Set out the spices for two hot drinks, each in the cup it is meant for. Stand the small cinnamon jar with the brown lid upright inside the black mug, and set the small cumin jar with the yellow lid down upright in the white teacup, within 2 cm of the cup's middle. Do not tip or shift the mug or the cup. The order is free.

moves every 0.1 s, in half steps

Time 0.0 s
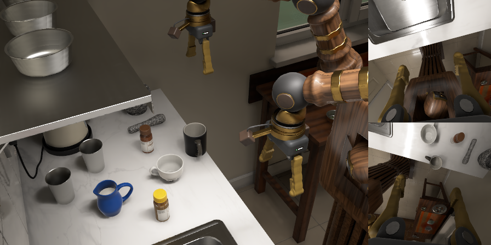C539 R505642496500600499460501592100e571575456 L545658398500600499460501592100e611577364

R506500500 L506500500
R498504493
R492514479499498501500
R482532457
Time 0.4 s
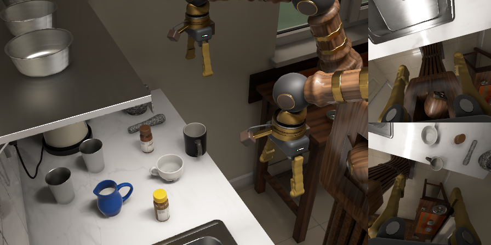C539 R503643494500600499460501592100e571576455 L545658398500600499460501592100e611577364

R473548435499496504494
R463560415497494506500
R457566407497494506490
R456568403497494506500e447550452
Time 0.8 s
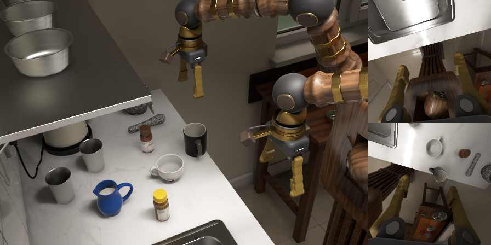C539 R496654479498600498457501590084e568579449 L545658398500600499460501592100e611577364

R457570404497494506490e445556450
R457570402496492507500e445558453
R457570402496492507491e446560459
R457570404496494507500e443556473
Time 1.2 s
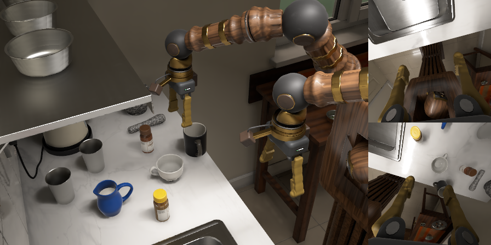C539 R488666462494600496453501588066e564585441 L545658398500600499460501592100e611577364

R457572404496494507496e441556482
R457574407496494507500
R459576409496494507500
R460580413496494507500e434574481
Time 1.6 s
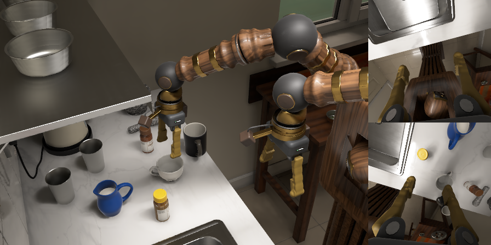C539 R480679446491599495450500587063e558592437 L545658398500600499460501592100e611577364

R463584415496494507500e433576488
R468582428496494507500
R476578443
R484564464
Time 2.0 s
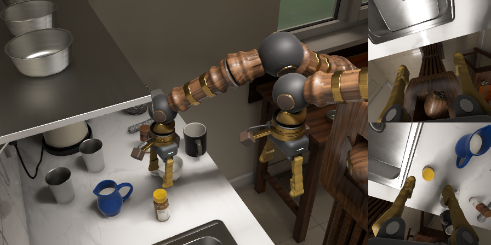C539 R474694434489599493448500585063e552600435 L545658398500600499460501592100e611577364

R493550480
R500530494
hold
R504502501
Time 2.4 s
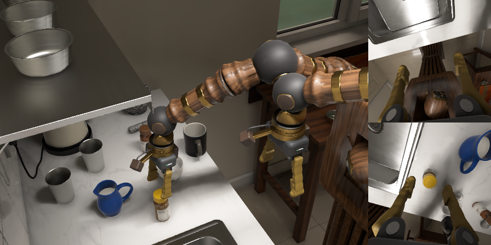C539 R473699432488599493448500585063e549604434 L545658398500600499460501592100e611577364

R504498501
hold
hold
hold
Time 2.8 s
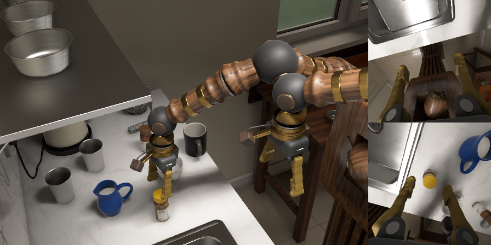C539 R473699432488599493448500585063e549604434 L545658398500600499460501592100e611577364

hold
R506496503
hold
R506496503
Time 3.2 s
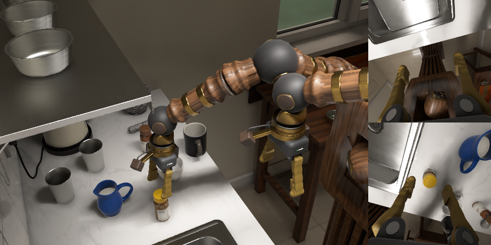C539 R473699432488599493448500585063e549604434 L545658398500600499460501592100e611577364

hold
hold
R503512503
R503526503
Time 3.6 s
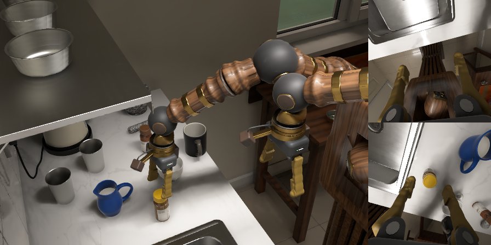C539 R473700432488599493448500585063e549604434 L545658398500600499460501592100e611577364

R503542503
R503544503
R504540501
R504528501
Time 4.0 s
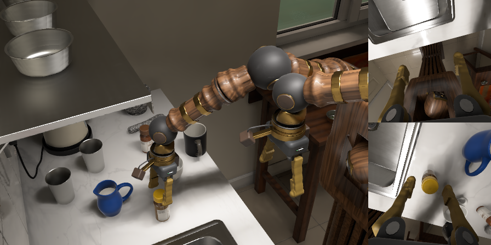C539 R473708432488599493448500585063e546607435 L545658398500600499460501592100e611577364

hold
hold
hold
R504498501500500500460
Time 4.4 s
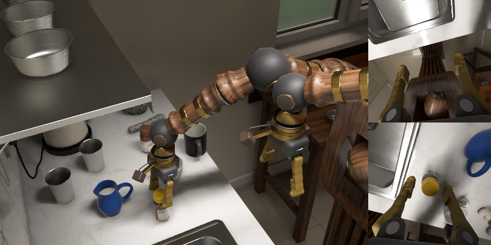C539 R473709432488599493448500585063e545608435 L545658398500600499460501592100e611577364

R504498501500500500460
R503498503500500500460
R504498504500500500460
R504498504499500499490
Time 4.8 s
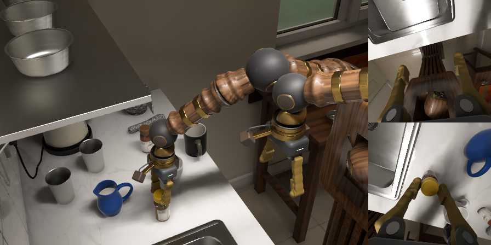C539 R473709432488599493448500585038e545609434 L545658398500600499460501592100e611577364

R506498503499500501490
R504498501499500501490
hold
R504498501500500500500
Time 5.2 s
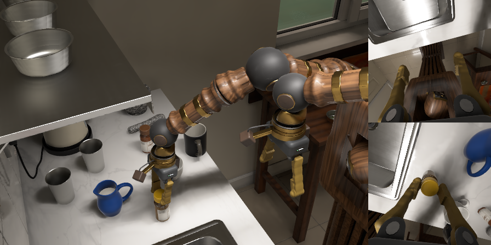C539 R473709432488599493448500585038e545608435 L545658398500600499460501592100e611577364

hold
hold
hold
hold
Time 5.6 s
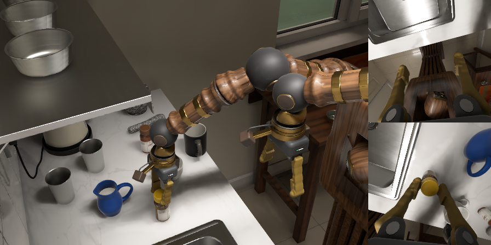C539 R473709432488599493447500585038e545608435 L545658398500600499460501592100e611577364

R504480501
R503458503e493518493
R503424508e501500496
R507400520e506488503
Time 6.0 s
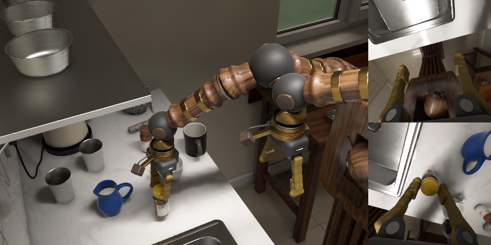C539 R473701433488599493448500585039e547606434 L545658398500600499460501592100e611577364

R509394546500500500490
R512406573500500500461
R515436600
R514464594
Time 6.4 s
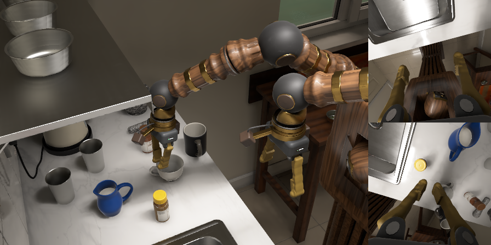C539 R475687445488599493448500585005e552596440 L545658398500600499460501592100e611577364

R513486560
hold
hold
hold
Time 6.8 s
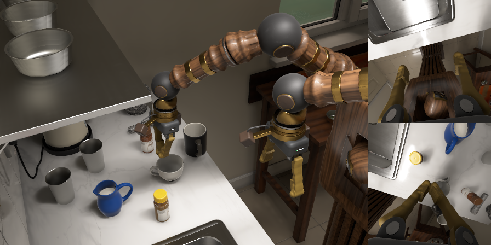C539 R476686450488599493447500585000e552593444 L545658398500600499460501592100e611577364

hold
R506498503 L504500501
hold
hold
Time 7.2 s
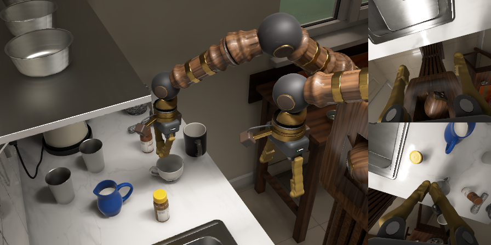C539 R476686450488599493448500585000e552593444 L545658398500600499460501592100e611577364

hold
R501502484
R498506463500500500540
R495518434500500500540 L504498501
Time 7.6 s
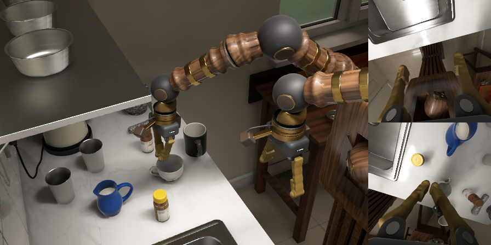C539 R475687446488599493448500585010e552594442 L545658398500600499460501592100e611577364

R492532417500500500540
R493548421500500500540
R494556441499500501524
R500552465
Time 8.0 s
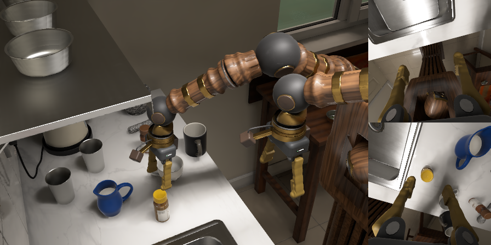C539 R473695434488599493448500585063e550601436 L545658398500600499460501592100e611577364

R501540484
R504522496
hold
hold
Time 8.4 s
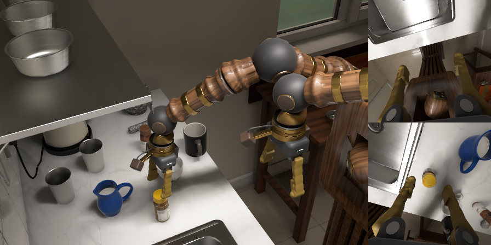C539 R473699432488599493448500585063e549603435 L545658398500600499460501592100e611577364

hold
hold
R501512501
R501526501
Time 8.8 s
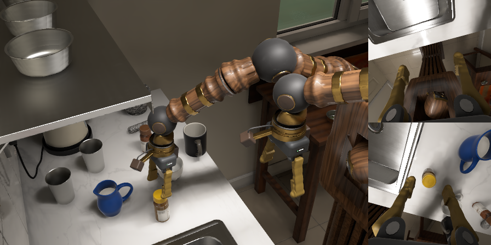C539 R473700432488599493448500585063e548603435 L545658398500600499460501592100e611577364

R503540500
R503544500e464564492
R504538501
R504528501500500500500
